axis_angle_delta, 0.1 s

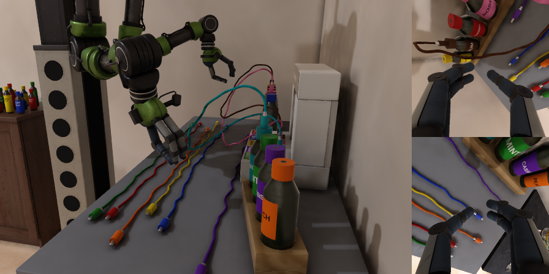R 320 -396 143, 47 -13 -87, 62 -66 43, 22, tips 0 -20 146, 12 19 147, -12 19 147. L 392 361 243, 61 19 -77, -70 -32 -64, 23, tips 0 21 146, 12 -19 147, -12 -19 146. Base. Camera 483 -1061 396, -13 95 -29, 99 13 0

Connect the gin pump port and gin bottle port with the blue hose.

right position: -0.9 -1.0 -1.8; rotation: -0.40 0.50 0.77 8.2; thumb: 0.0 -0.1 0.0; index: 0.0 0.0 0.0; middle: 0.0 0.0 0.0
left position: -1.1 5.4 -4.7; rotation: 0.39 0.79 -0.48 11.1; gripper: 2.3; thumb: 0.0 0.0 0.0; index: 0.0 -0.1 0.0; middle: 0.0 -0.1 0.0
base: 0.0 0.0 0.0
